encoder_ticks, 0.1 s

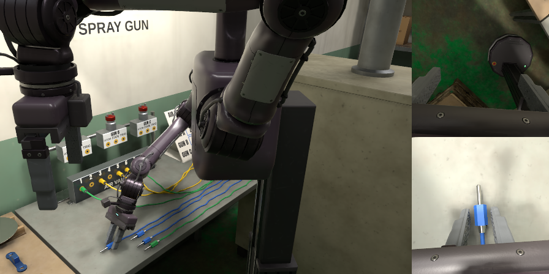R joints 12 49 -59 93 -22 -22 43, 408 -159 17, 35 36 -87, 71 -70 -1, 28. L joints 15 147 2 112 -84 58 109, 331 391 604, 0 0 -100, 0 -100 0, 110. Torso joints 903. Base. Camera 170 815 846, -8 -91 -40, -100 7 3
2189,2604,1380,3102,1796,1796,2541,28,2215,3716,2074,3326,1097,2713,3292,110,903,0,0,2048

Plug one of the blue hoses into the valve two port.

2189,2604,1380,3102,1796,1796,2541,0,2215,3716,2074,3326,1097,2713,3292,110,903,0,0,2048
